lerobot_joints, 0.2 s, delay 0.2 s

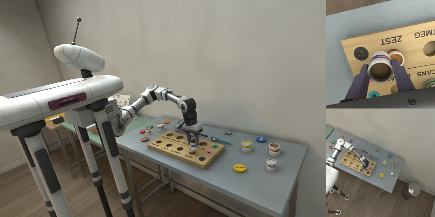R joints -6 106 89 116 -105 -84 -110, 498 -351 119, 0 -1 -100, -1 100 -1, 39. Torso joints 669. Base. Camera -244 -923 649, 66 68 -31, 67 -72 -16
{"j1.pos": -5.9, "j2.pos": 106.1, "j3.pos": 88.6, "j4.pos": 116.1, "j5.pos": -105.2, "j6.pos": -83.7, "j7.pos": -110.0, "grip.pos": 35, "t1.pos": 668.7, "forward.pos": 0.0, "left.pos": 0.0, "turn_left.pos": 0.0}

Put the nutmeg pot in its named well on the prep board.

{"j1.pos": -23.4, "j2.pos": 106.2, "j3.pos": 85.1, "j4.pos": 127.4, "j5.pos": -106.2, "j6.pos": -83.9, "j7.pos": -104.2, "grip.pos": 26, "t1.pos": 668.1, "forward.pos": 0.0, "left.pos": 0.0, "turn_left.pos": 0.0}
